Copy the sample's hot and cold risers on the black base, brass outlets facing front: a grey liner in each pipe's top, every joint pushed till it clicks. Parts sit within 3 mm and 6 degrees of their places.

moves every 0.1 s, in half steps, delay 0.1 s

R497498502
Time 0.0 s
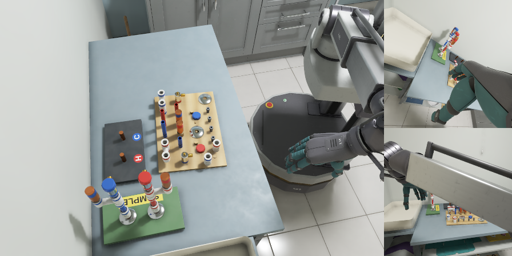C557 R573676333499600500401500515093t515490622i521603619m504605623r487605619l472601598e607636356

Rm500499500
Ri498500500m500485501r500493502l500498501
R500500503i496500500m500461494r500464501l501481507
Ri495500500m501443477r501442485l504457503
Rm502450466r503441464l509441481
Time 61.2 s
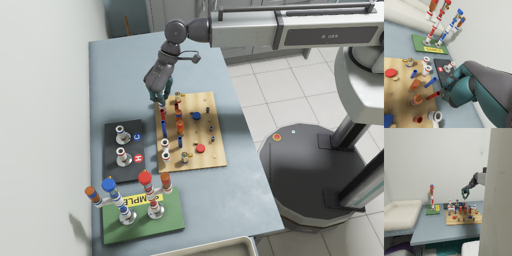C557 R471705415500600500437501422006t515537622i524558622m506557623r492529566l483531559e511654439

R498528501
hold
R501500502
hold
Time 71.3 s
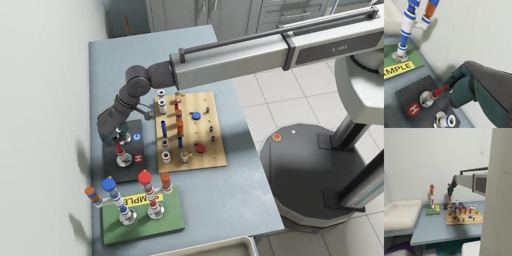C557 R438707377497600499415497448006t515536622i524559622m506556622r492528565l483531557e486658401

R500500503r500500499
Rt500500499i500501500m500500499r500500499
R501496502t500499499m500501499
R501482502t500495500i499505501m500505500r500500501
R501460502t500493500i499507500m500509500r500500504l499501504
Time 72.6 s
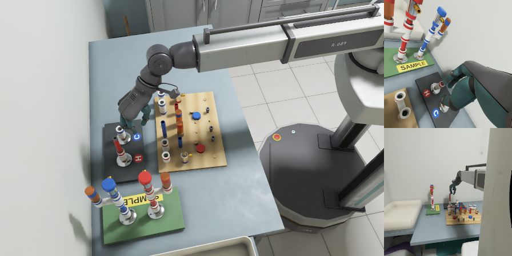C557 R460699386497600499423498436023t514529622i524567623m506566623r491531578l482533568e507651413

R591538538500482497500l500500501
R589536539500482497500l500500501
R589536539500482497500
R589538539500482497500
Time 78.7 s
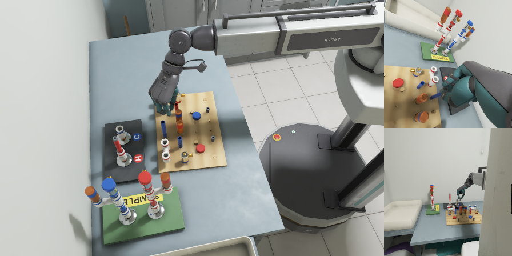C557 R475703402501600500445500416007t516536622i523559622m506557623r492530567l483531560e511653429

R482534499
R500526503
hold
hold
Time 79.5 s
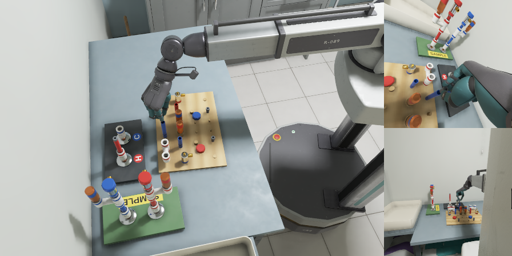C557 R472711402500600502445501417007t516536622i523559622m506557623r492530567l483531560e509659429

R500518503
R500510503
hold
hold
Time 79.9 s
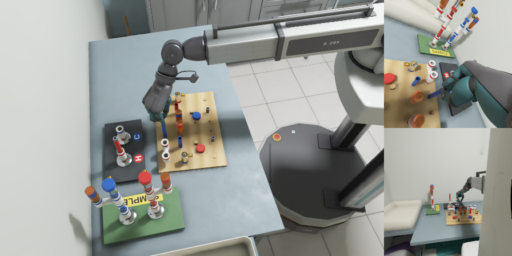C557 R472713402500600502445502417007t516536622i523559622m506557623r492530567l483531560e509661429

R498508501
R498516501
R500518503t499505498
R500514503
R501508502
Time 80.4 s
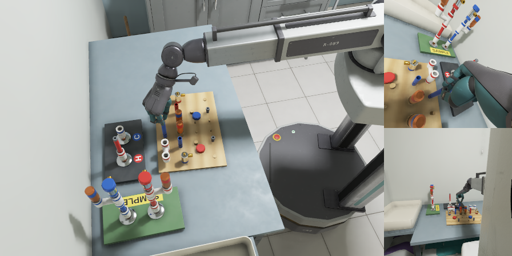C557 R472716402500600502445502417007t515536622i523559622m506557623r492530567l483531560e509664429

hold
hold
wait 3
R498502504
hold
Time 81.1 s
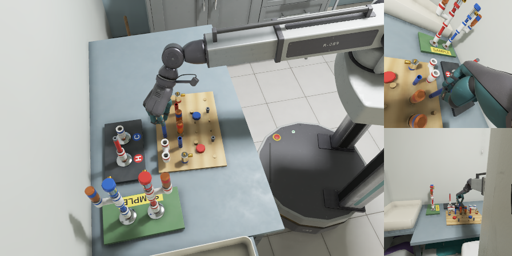C557 R472717402500600502445502417007t515536621i523559622m506557623r492530567l483531560e509664428

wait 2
Rt499503499i500499500m500498499r500500499
R498500501t500501500i500501500m500500499r500499500l499500500
Rt500499500m500501500r499500500l499500500
Ri500501500r500501500l501500500
R500510503498500501500t500499500i500501500m500501500r500501500l501500500
R501518504t500499500i500502500
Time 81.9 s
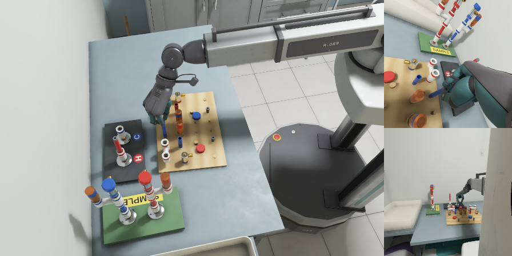C557 R472717402500600502445502417010t515535622i523560622m506559623r492530567l482531559e509665429

R500518503497502500500t500495500i500505501m500506500l500500501
R498514501t500492500i500506500m500508500r500500505l500500506
R498506501498500501500t500495500i500504500m500506500r500500506l500501505
R500502503t500498500r499501507l500501508
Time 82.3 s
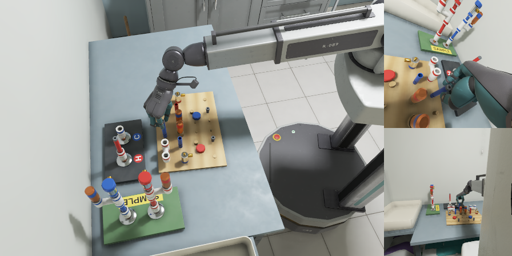C557 R472721402500600500444500417022t515529622i523566623m506565623r492530571l482531563e510668429

Rr499500504
Rr499501503l500501502
Rt500502500i500499500m500499500r500501502l500501503
Rt500505500i500496500m500496500
Rm500496500
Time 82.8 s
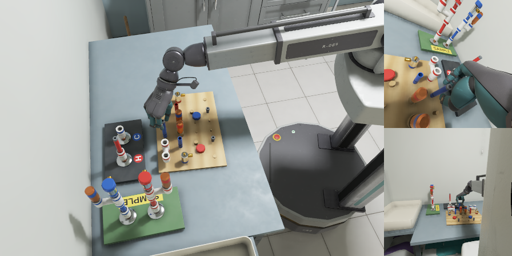C557 R472721402500600500444500417022t515529622i523566623m506566623r491531577l482532569e510668429

R500502500t500504500i500496499m500496500
Rt500504500i500496499m500496500
R500500503m500496500
Rt500503500i500500501m500496500
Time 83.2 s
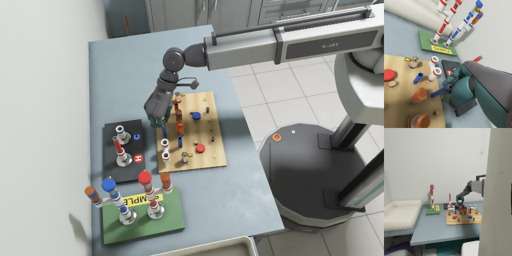C557 R472721402500600500444500417011t515534622i523560622m506560623r491532578l482532570e510668429

Rt500499500m500495500
Ri500499500m500501500
Ri500497500m500501500
Ri500496499
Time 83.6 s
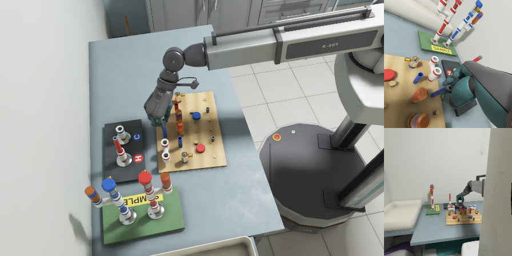C557 R472721402500600500444500417011t515533622i523560622m507559623r491532578l482532570e510668429

Ri500496499
Rt500501500i500501500m500499500
Rt500506498i499500500m500497499r500499499l501500500
Rt501508498i499499500m500496499r500499496l501499497
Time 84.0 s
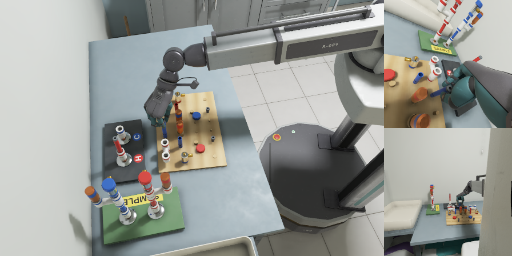C557 R472721402500600500444500417011t515533622i524559622m507559623r491532578l482532570e510668429

Rt500506498i500497499l501499496
Rt500506498i500496499m499496498r500499496l501499496
Rt500507498i499495499m499495498r500499496l502500496
Rt501508497r500499496l502500496
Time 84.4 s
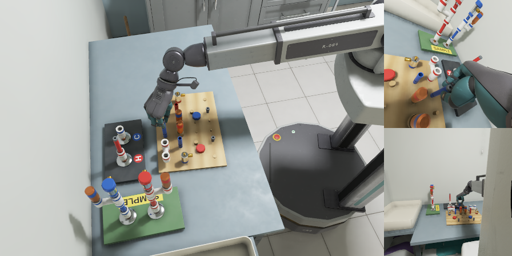C557 R472721402500600500444500417008t515535622i524558622m506558623r492530574l483531565e510668429

Rt501509497m500496498r500499496l501500496
Rt501510497i499495499m500495498r500499496l501499496
Rr500499496l500500496
Rr500499496
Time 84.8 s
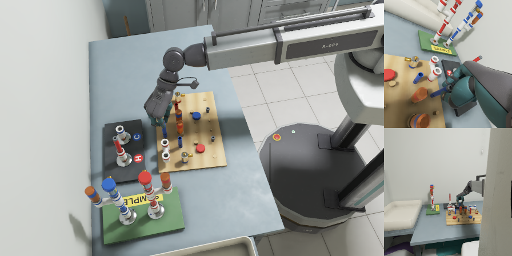C557 R472721402500600500444500417007t515535622i523558622m506558623r492529570l484531560e510668429

Rt500510497r500500496
hold
R498496501t501512496i500495499m500494498r500500497
R498480501t501514495i499494498m500493497r500500497
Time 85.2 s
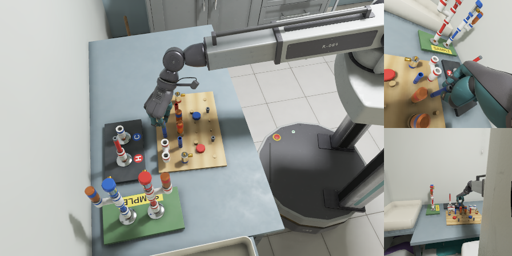C557 R472721402500600500444500417007t515536622i523557622m506558623r492529566l483531557e510668429

R500458503r500500497
R497430502i499493498m499492496l501500500
R490414500500502500500t501514494i499493498
R468414498500508500500t501515494
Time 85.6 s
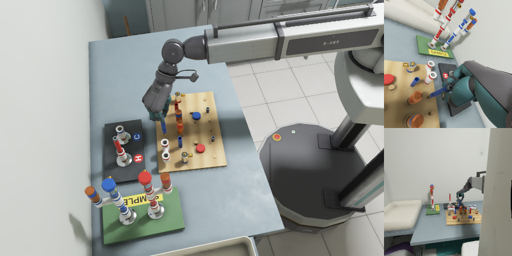C557 R471707402499600500444500417006t515536622i524557622m506557623r492529565l483531557e509657429

R443426496499516498500t502517493i498492498m500491496
R425438495499520498500i498491497m500490495
R417446494500522500500t502517493
R414448494501522502500
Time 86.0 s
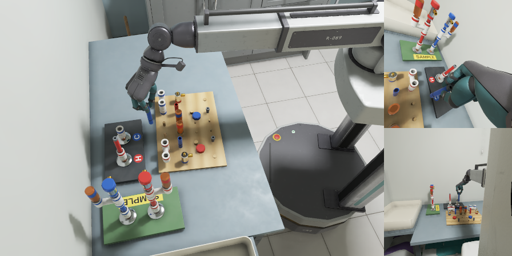C557 R457693401500600500433500425006t516536622i524557622m507557623r492528565l483531557e498645426

R414450494500522500500
R412452495500522500500
R417464494500522503500
R438502495500518503500
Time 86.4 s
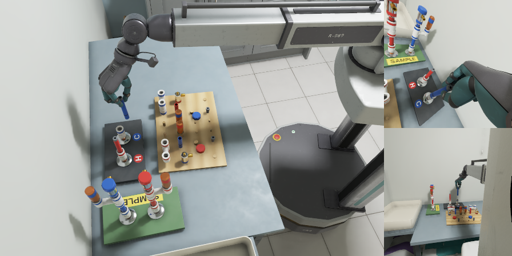C557 R439684399501600500422501437006t516536622i524557622m507557623r492528565l483531557e483636422

R463544498498510501500
R483558501500504500500
R494548502
R501526502
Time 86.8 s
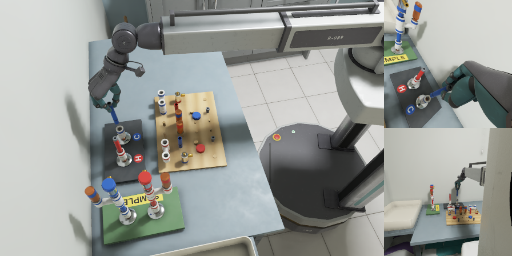C557 R434693399501600500419501441006t516536622i524557622m507557623r492528565l483531557e478644421

hold
hold
hold
R501514504502500503500
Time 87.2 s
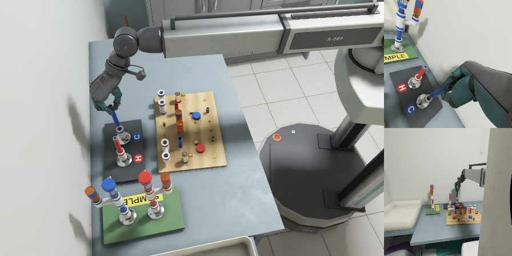C557 R434694398501600500419501441006t516536622i524557622m507557623r492528565l483531557e479646421

R501526504505500503500
R502532503
R501528504501500502500
R501522504
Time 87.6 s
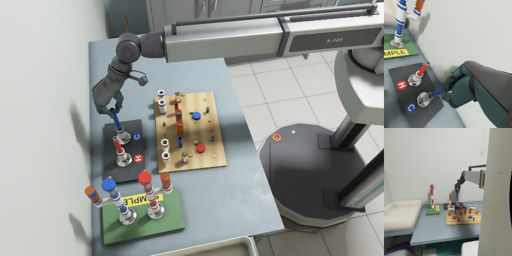C557 R434700399499600503419501441006t516536622i524557622m507557623r492528565l483531557e480651420

R500516503
R500508503
hold
hold
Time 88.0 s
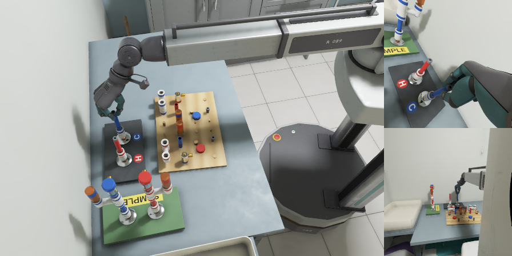C557 R434703399499600503419500441006t516536622i524557622m507557623r492528565l483531557e480653420

Rt500518493m499491496
hold
hold
hold
R501498502
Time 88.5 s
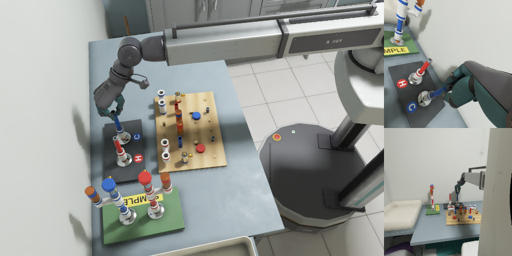C557 R434703399499600503419500441006t515536622i524556622m507558623r492528565l483531557e480653420

hold
hold
hold
R500504503t502522490i498490497m499488494
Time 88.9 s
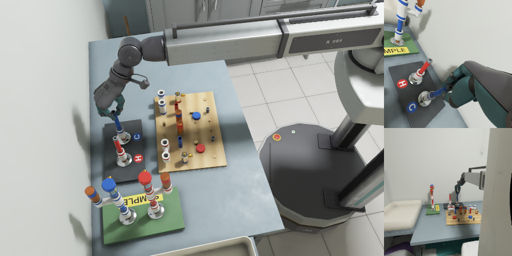C557 R434703399499600503419500441006t515536622i524556622m507558623r492528565l483531557e480653420

R500514503t503523489i498489496
R500520503m499487493
R500522503
R500520503
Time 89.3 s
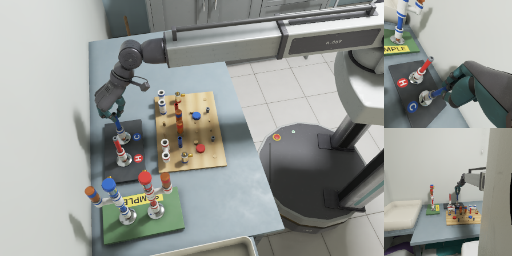C557 R434706399499600503419500441005t515537621i525556621m507558623r492528565l483531557e480656420

R501516502
R501516502
R500516503
R498516501
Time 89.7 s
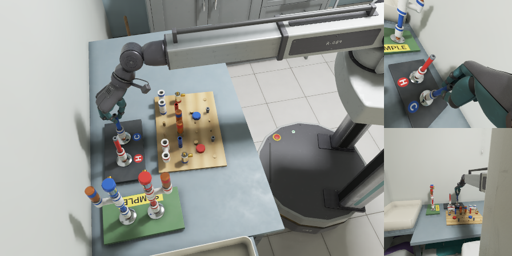C557 R434707399498600502419500441005t515537621i525556621m507557622r492528565l483531557e480657420

R498518501
R498518501502500499500
R500516503
hold
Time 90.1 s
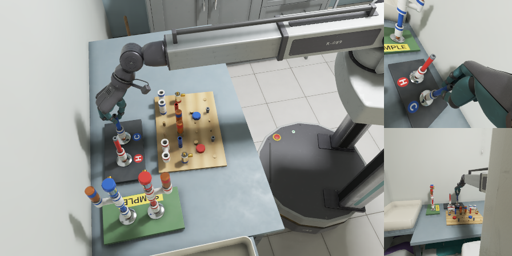C557 R434708399498600503419500441005t515537621i525556621m507557622r492528565l483531557e480658420

R500518503
hold
R500518503
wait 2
R500508503t501512496i498495499m499494498r500500499
R500500503t500501500i500501500m500501500r500500501
R500500503t500499500r499500500
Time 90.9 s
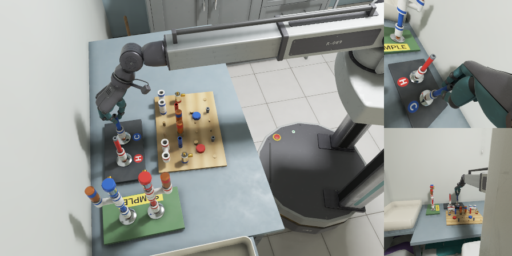C557 R434707399498600503419501441007t515536622i525557622m507558622r492528565l484531557e480657420

R500500503r500500499
Rt500500499i500501500m500500499r500500499
R500498503t500499500m500501500
R500482503t500496500i500505501m500505500r499500500l500500501
R502462503t500491500i500514501m500510500r500500503l499500502
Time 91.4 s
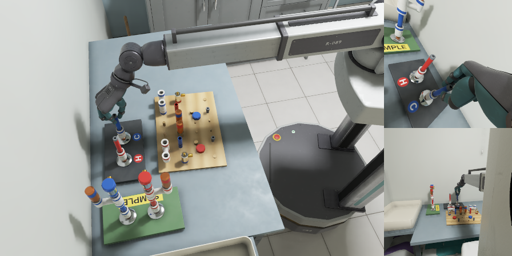C557 R434706399499600503419501441012t515533622i525559622m507561622r492528565l483531557e480656420

R513442507t500489500i499515500m499512500r499502506l499500508
R530432512t500493501i499509500m499508501r500502508l500499508
R557458521499500498500t500497500i499502499l500501508
R581492528t500499500r500500505
